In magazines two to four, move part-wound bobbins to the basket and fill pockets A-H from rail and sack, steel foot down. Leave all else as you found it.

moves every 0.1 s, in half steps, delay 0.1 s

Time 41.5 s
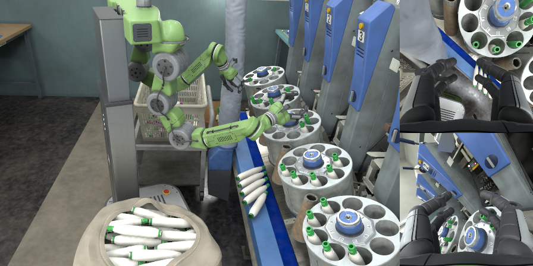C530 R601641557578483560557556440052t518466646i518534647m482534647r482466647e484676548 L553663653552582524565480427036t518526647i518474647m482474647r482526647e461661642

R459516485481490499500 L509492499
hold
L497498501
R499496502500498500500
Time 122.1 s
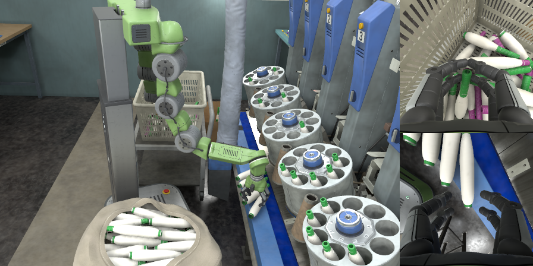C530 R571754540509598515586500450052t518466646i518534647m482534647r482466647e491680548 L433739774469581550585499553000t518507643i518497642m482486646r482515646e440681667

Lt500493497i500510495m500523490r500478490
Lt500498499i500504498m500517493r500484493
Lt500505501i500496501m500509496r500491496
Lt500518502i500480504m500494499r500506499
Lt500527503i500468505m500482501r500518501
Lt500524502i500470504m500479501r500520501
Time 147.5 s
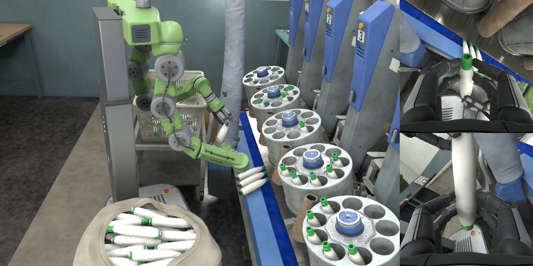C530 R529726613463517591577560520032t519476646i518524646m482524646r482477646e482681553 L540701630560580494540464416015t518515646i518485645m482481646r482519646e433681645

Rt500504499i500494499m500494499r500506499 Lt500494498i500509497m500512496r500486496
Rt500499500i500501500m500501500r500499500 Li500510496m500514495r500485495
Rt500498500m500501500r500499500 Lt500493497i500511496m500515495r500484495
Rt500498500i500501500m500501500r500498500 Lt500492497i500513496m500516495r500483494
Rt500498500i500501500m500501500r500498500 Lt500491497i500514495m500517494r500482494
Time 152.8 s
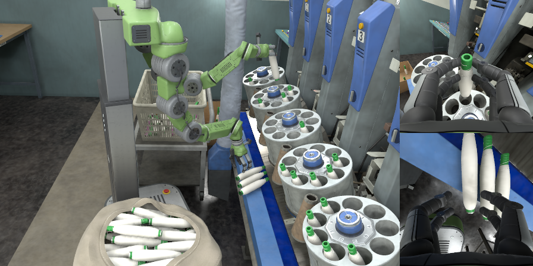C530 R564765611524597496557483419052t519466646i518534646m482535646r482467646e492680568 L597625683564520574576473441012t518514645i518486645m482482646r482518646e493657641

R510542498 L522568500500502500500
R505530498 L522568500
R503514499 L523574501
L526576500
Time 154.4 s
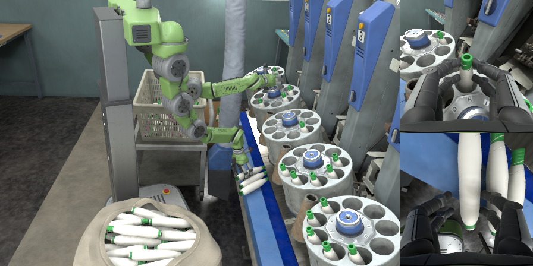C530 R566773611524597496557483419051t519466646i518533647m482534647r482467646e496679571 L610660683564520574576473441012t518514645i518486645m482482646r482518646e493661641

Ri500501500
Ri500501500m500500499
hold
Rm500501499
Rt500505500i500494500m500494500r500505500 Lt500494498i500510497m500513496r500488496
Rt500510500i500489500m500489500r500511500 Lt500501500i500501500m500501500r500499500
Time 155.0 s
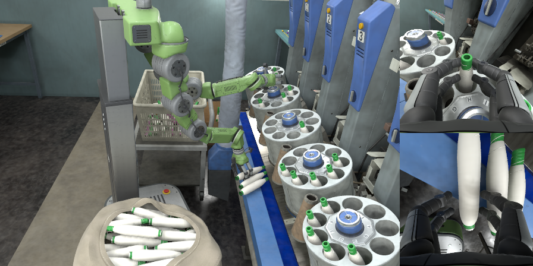C530 R566774611524597496557483419050t519467646i518533647m482533646r482467646e496679571 L609660683564520574576473441013t518514645i518486645m482482646r482518647e493661641

Rt500511500i500488500m500489500r500511500 Li500499500m500499500r500501500
Rt500511500i500488500m500489500r500511500 Lt500501500i500499500m500498500r500501500
Rt500502499i500495498m500496499r500504499 Lt500501499i500498499r500502499
Rt500508496i500484494m500487495r500513495 Lt500502500i500498500m500498500r500502500
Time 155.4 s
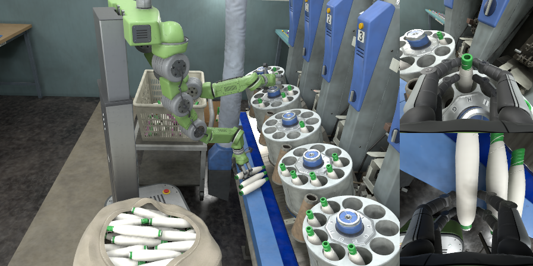C530 R566773611524597496557483419035t519476647i518527648m482524647r482475647e496679571 L609660683564520574576473441017t518517646i518484646m482479647r482520647e493661641

Rt500515494i500474490m500478491r500522491 Lt500508500i500492500m500493500r500506500
R500498500t500517494i500474490m500478491r500524491 Lt500509501i500492501
Ri500476491 Lt500507501i500493501m500496500
hold
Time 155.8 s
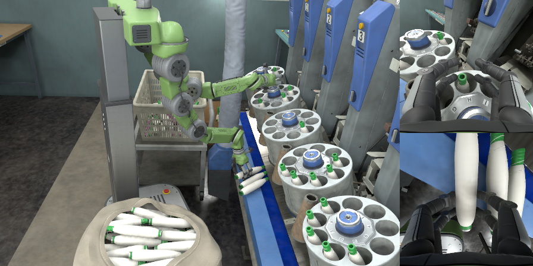C530 R566774611524597496557483419033t519476646i518525646m482522645r482476646e496679571 L609659683564520574576473441033t518525646i518476646m482473647r482525647e493661641

Li500498500m500501500
hold
Li500499500
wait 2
R494472500 L487474499t500505500i500494500m500495500r500505500
R487444499 L477448497t500509500i500491500m500491500r500509500
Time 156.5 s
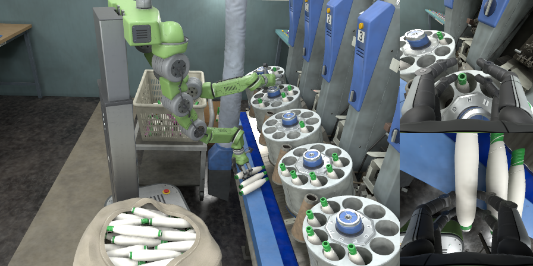C530 R566771611524597496557483419033t519476646i518525646m482522645r482476646e494679570 L609658683564520574576473441037t518527647i518474646m482473647r482527647e493661641

R485434500 L464438494497502503500
R483434499502500501500 L453444489491504505500i500495500
R483430504513494505500 L440462482489508506500
R481430509527488509500 L433482474488510508500
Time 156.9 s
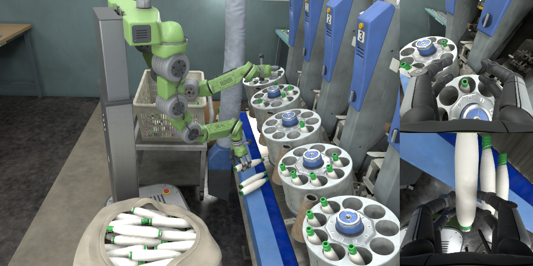C530 R562757611523597501558487420033t519476646i518525646m482522645r482476646e488680565 L599647680567526570575472439053t518535647i518466646m482465647r482534647e487663641

R479438513533486509500 L431498467487510510500
R481450516532486511500 L436508461487512512500e461522495
R480460518532486511500 L442518452484514513500e463522496
R480466518533486509500 L449524451484516513500e463518496
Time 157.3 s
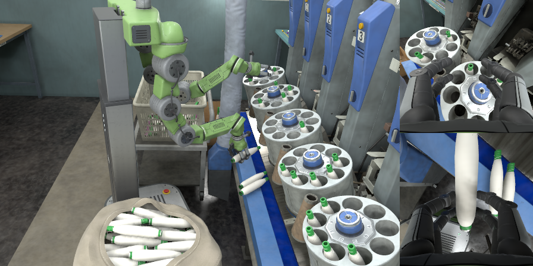C530 R558745615514595527567511426033t519476646i518525646m482522645r482476646e483681559 L585648671570538560570472435053t518535647i518466646m482465647r482535647e478668640

R478468517533486509500 L452526454484516513500e465514501
R476470516533486509500e489506489 L454528459484516513500e467512502
R474472515531484509500e491508490 L452532469484518513500e465512505
R474472515531484509500e492504492 L451532478484518513500
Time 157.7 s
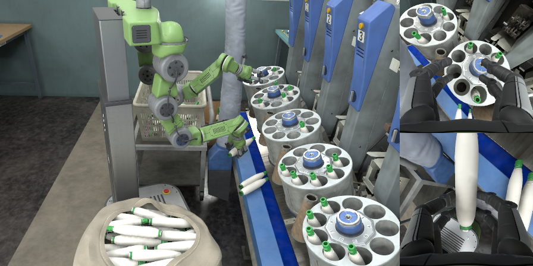C530 R552738620504586551573532440033t519476646i518525646m482522645r482476646e480681556 L575655662573551545564470429053t518535647i518466646m482465647r482535647e469671641

R473472513532484507500e494500493 L450530484484516513500
R471472512532484507500e494500493 L448532489483516515500
R472470510532484507500e497502497 L446532491481518514500
R471470507532482507500 L444532490484518513500
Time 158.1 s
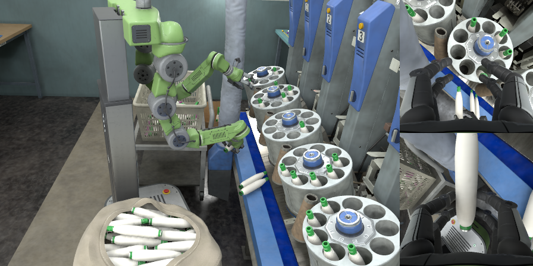C530 R546732623493571570577548459033t519476646i518525646m482522645r482476646e478682555 L564662659573563528557467425053t518535647i518466646m482465647r482535647e460674644

R468470509532482507500 L444532488486518514500
R469470507532482507500 L443534485485516515500
R470470505532480507500 L442536478485518515500
R470468505532480507500 L442536474486518514500
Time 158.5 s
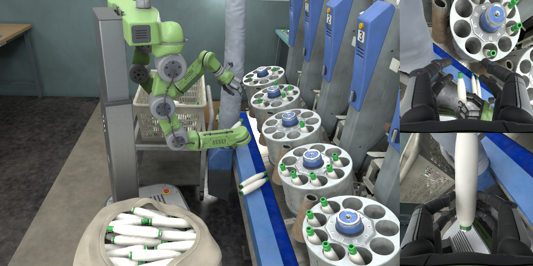C530 R539725625479552583579559483033t519476646i518525646m482522645r482476646e478682554 L551670655568573510550464421053t518535647i518466646m482465647r482535647e450675645

R469468502531480504500 L443534470488518514500
R468468500531480504500 L443534466488518514500
R468466500531480504500 L442534461488518513500
R472468499528482505500 L446532463490518513500
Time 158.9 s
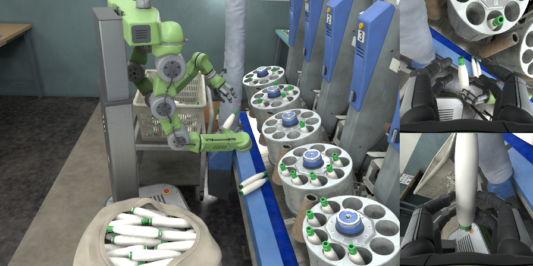C530 R532717625465531588578562509033t519476646i518525646m482522645r482476646e480682554 L538678647561579495543461418053t518535647i518466646m482465647r482535647e440677645

R483480499518488503500m500480493r500523491 L468520478
L490506494
L498500499
hold
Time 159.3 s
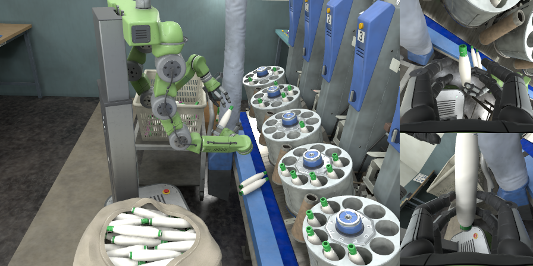C530 R530714625460523589576562518033t519476646i518525646m482522645r482476646e482682555 L534681644558581490541461417053t518535647i518466646m482465647r482535647e437677645

L502502501t500497500i500503500m500503500r500497500
L514522502497498503500t500492500i500508500m500509500r500491500
L531542504491496505500t500488500i500512500m500512500r500488500
L539552505491494505500t500488500i500512500m500512500r500487500
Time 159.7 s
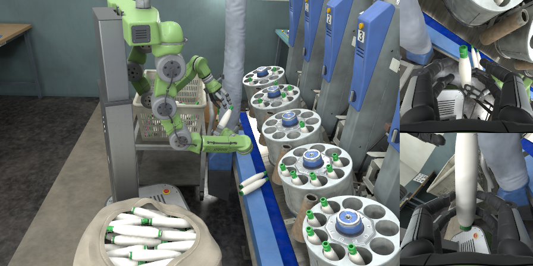C530 R530714625460524589576562518033t519476646i518525646m482522645r482476646e482682555 L538686644556582489543460419040t518528647i518472647m482472647r482528647e439678645

L535548504492494503500t500488500i500512500m500512500r500487500
L521528502t500497500i500502500m500502500r500498500
R496498498 Lt500494498i500508498m500509497r500492497
L498500499500500500500t500495498i500508498m500509497r500491497
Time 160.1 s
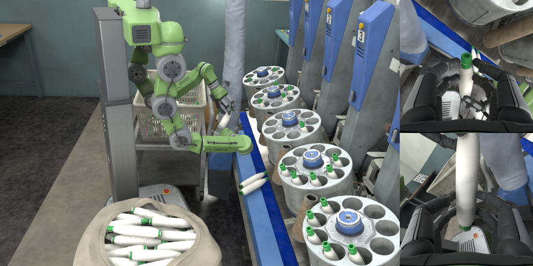C530 R530714625460524589576562518033t519476646i518525646m482522645r482476646e482682555 L543693645555583487546458422022t518519646i518481646m482480647r482520647e442679645

Lt500494498i500508497m500510497r500490497
Lr500490497
Lt500496499i500506498m500511497r500489497
Rt499512496i500481494m500485495r500518494 Lt500495499i500507498m500512497r500487496
Rt500504499i500493499m500495499r500506499 Lt500494498i500509497m500514496r500486495
Rt500499500i500501500m500501500r500499500 Lt500494497i500510496m500515495r500485494
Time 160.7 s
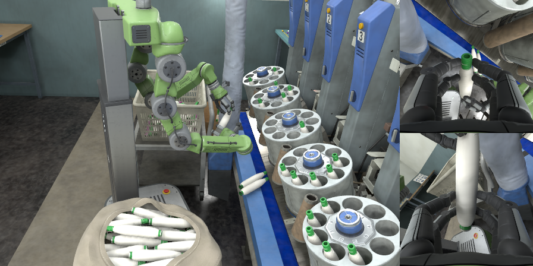C530 R530714625460524589576562518036t519475646i518527647m482524646r482475646e482682555 L543693645554583487546458422014t518515645i518485645m482481646r482518646e442679645

Ri500501500m500501500 Lt500493497i500511496m500516494r500484494
Rt500498500i500501500m500501500r500498500 Lt500492496i500512495m500518493r500483493
Rt500498500i500501500m500501500r500498500 Lt500491497i500514495m500519493r500482493
Rt500494500i500505500m500506500r500494500 Lt500490496i500515494m500520492r500480492
Rt500493500i500507499m500510500r500493500 Lm500521492r500479492
Ri500507499m500510500 Lt500489495i500517493m500522491r500478491
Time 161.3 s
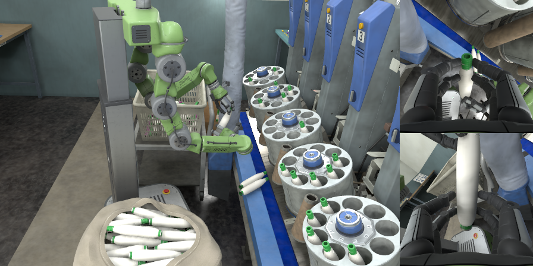C530 R530714625460524589576562518043t519471646i518531647m482528646r482471646e482682555 L543693645554583487546458422014t518515645i518485645m482482646r482518646e442679645

Rt500497501i500503500m500506501 Lt500488495i500518492m500523490r500477490
Rm500501501r500498501
Ri500499501
R502498494r500499500
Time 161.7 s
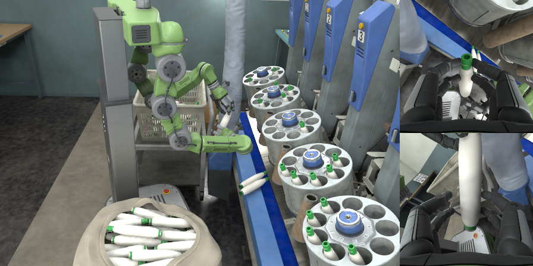C530 R530714625460523589576562518052t519467647i518535646m482535647r482466647e482682555 L543693645555583487546458422013t518514645i518485645m482482646r482517646e442679645

R517490459498500499500t499499500i500499500
R535482426494504498500 L500492500501500498500
R542490420483510493500 L516462493508494490500
R541506428473514491500 L533430488516488483500
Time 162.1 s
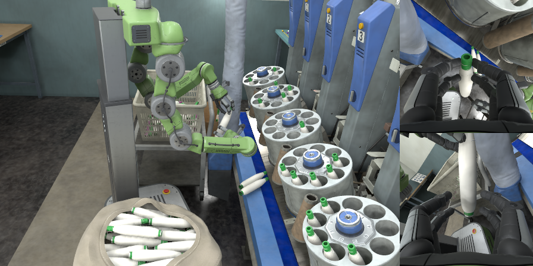C530 R536712613464530589578561511052t518466647i518534647m482534647r482466646e483681553 L545690644557581490546458422013t518514645i518485645m482482646r482517646e443678645

R538520440470516490500 L540414486517486479500
R535528452468518489500 L538414487515486478500
R534532460467518491500 L538414487516486476500
R532536464466518493500 L536412487519486475500
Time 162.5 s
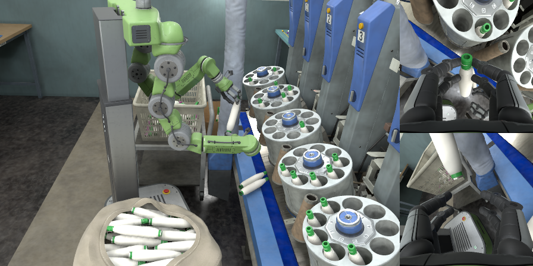C530 R545719601478552583582555487052t518466647i518534647m482534647r482466646e482680552 L554671642570571507548461421013t518514645i518485645m482482646r482517646e451676643

R532540465467516491500 L534412486519486475500
R529542467467516491500 L531412487516486476500
R526542468467518491500 L527412487516486476500
R526544468467520491500 L525410487518486477500
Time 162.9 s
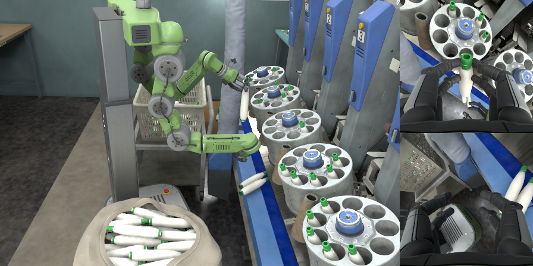C530 R552729593491572569582545464052t518466647i518534647m482534647r482466646e481681553 L562651639580555524549463421013t518514645i518485645m482482646r482517646e460672638

R526544468467520491500 L522410488517484479500
R526546469469520491500 L522408488519484480500
R526546469470522490500 L525412487521484481500
R524548469470522488500e488500502 L529420488520482482500e549474460
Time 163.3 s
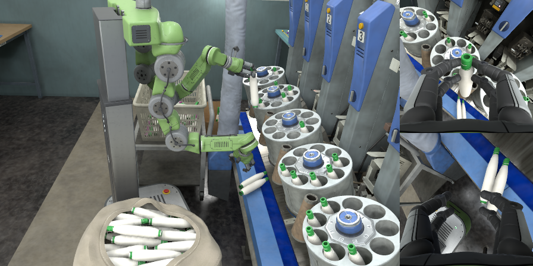C530 R559740585506586551577529443052t518466647i518534647m482534647r482466646e478682553 L568631637583538541554467423013t518514645i518485645m482482646r482517646e470666630

R522548468470522488500e485508500 L535436493521480485500e529486477
R521550470470522488500e489508500 L545456497524480488500e541478469
R521550470470522488500 L552478500525480491500
R519548471473520487500 L553492502524482490500
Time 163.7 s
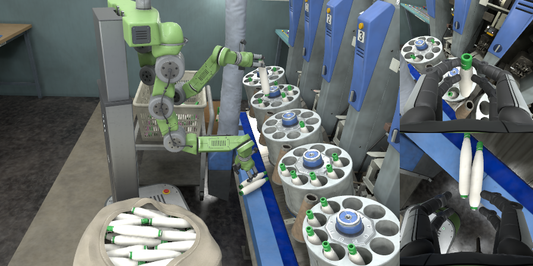C530 R565751577519594528568508427052t518466647i518534647m482534647r482466646e476683553 L578620636578522559563475426013t518514645i518485645m482482646r482517646e480661623

R509530482484512491500 L532502502514490493500
hold
R497498501498502499500 L495498502
hold
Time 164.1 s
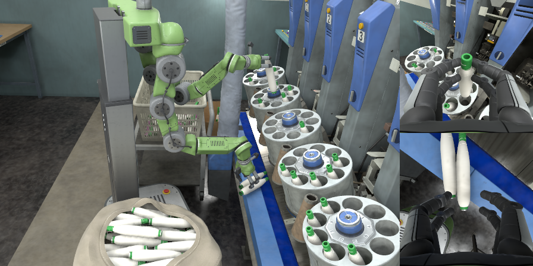C530 R566755575524595520564500423052t518466647i518534647m482534647r482466646e476683553 L582620637575516564566477428013t518514645i518485645m482482646r482517646e481660622

R497498501
hold
hold
L497500503
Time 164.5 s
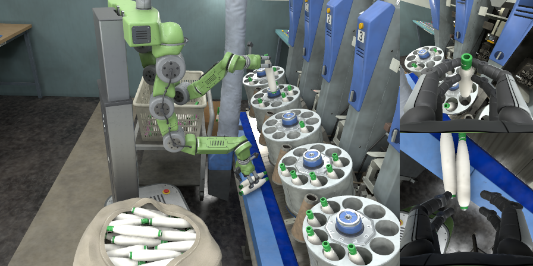C530 R566755575524595520564500423052t518466647i518534647m482534647r482466646e475683553 L582620637576516564565477428013t518514645i518485645m482482646r482517646e481660622

hold
L497500503
hold
hold
hold
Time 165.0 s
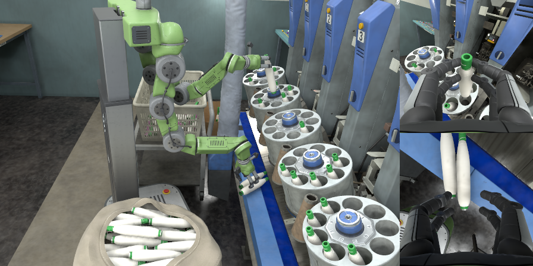C530 R566755575524595520564500423052t518466647i518534647m482534647r482466646e475683553 L582621637576516564565477428013t518514645i518485645m482482646r482517646e481660623

R510528508491500511500e544486508 L510532502e490504509
R521558517483502519500 L523566503
R521562517486502514500 L528578505
R510558508492500508500 L526576504
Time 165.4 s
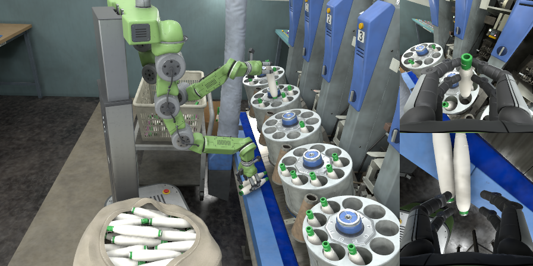C530 R569766577515598512563500422052t518466647i518534647m482534647r482466646e488681556 L586632637575516564566477428013t518514645i518485645m482482646r482517646e479663625

R505544504 L523574501
R498534504 L523576501
R501516503 L525580502
L527584503
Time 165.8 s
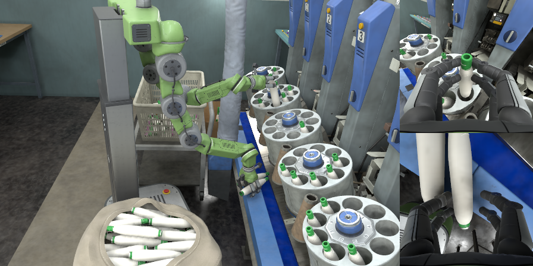C530 R570773578513599511563500423052t518466647i518534647m482534647r482466646e493681557 L593650638575516564566477428013t518514645i518485645m482482646r482517646e478666626

L527580503
L525572502
L519558501
L513544501
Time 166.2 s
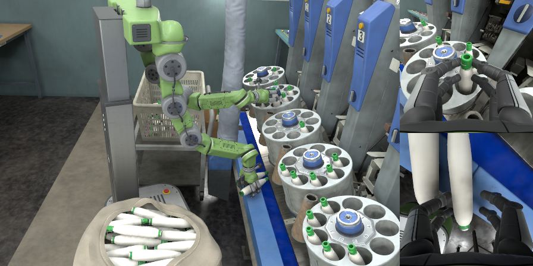C530 R570773578513598511563500423052t518466647i518534647m482534647r482466646e492681557 L599666638575516564566477428013t518514645i518485645m482482646r482517646e480667627

L506524500
hold
hold
hold
hold
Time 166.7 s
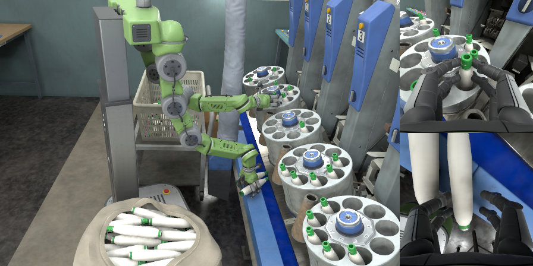C530 R570773578513598511563500423052t518466647i518534647m482534647r482466646e492681557 L600670638576516564565477428013t518514645i518485645m482482646r482517646e481667627

hold
L497496501
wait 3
Rt500506500i500495500m500494500r500505500 Lt500495498i500509497m500512496r500488496
Rt500511500i500489500m500488500r500511500 Lt500501500i500501500m500501500r500499500
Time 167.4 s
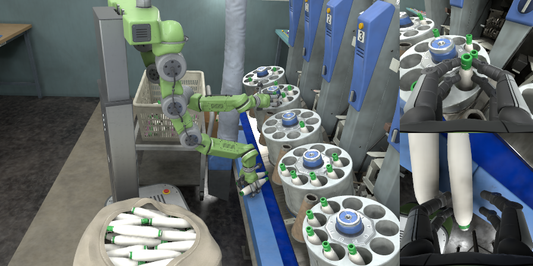C530 R570773578513598511563500423052t518466647i518534647m482534647r482466646e492681557 L600669638576516564565477428013t518514645i518485645m482482646r482517646e481666627

Rt500512500i500488500m500488500r500512500 Li500499500m500499500r500501500
Rt500498500i500488500m500489500r500512500 Lt500501500i500498500m500498500r500501500
Rt500503499i500496499m500495498r500503499 Lt500501500i500498500m500498500r500502500
Rt500511496i500488496m500485495r500512496 Lt500502500i500498500m500498500r500502500
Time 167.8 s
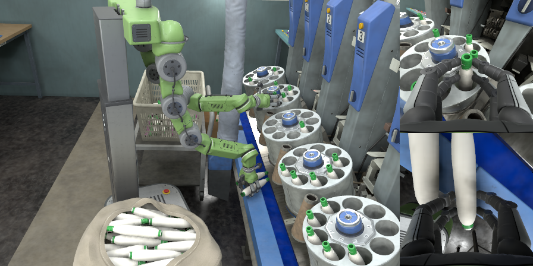C530 R570773578513598511563500423036t518472647i518524647m482525648r482475647e492681557 L600669638576516564565477428018t518516645i518483646m482480646r482519647e481666627

Rt500520494i500479491m500476490r500522491 Lt500508500i500493500m500494500r500506500
Rt500519493i500477490m500475489r500524490 Lt500508501i500493500m500495500
Li500494501
Rm500476491r500523491 Lt500503501i500496501r500502500
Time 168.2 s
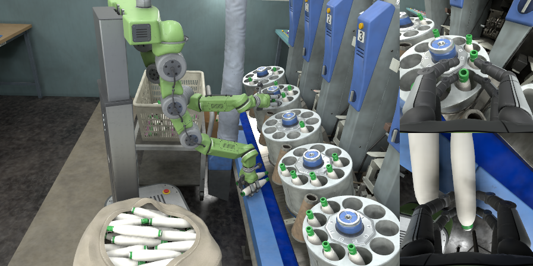C530 R570773578513598511563500423032t518474646i518523646m482523646r482476646e492681557 L600669638576516564565477428031t518524646i518477646m482475646r482524647e481666627

hold
Lr500501500
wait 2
R493472501 L487472501t500506500i500495500m500495500r500505500
R487446501 L477448499t500510500i500491500m500491500r500509500
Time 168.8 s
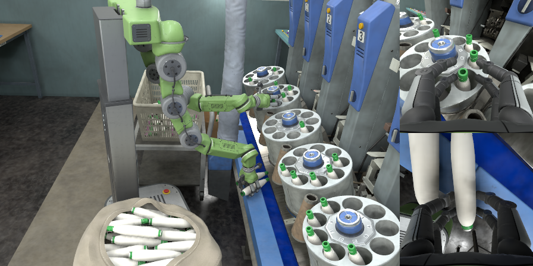C530 R570771578513598511563500423032t518475646i518523646m482523646r482476645e491681557 L599667638576516564565477428037t518527647i518474647m482473646r482527647e480667627

R485436500 L468436498497504503500
R482436501503500499500 L463438496492508508500
R479438509513496499500 L458452491489512511500t500501500
R475446518525492502500 L456472491488514514500
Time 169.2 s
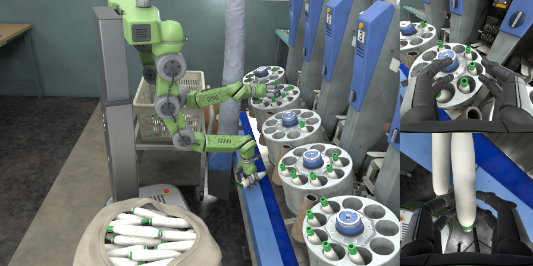C530 R566757579514598515564503423032t518475646i518523646m482523646r482476645e483681555 L592655636578523558562477425053t518535647i518466647m482466646r482534647e476667628

R478462528532488507500 L455490488487516516500i500499500
R481476535533488509500 L457504489485516515500
R482482538532486511500 L459514490485516515500
R478484538530486510500 L459518490487516516500
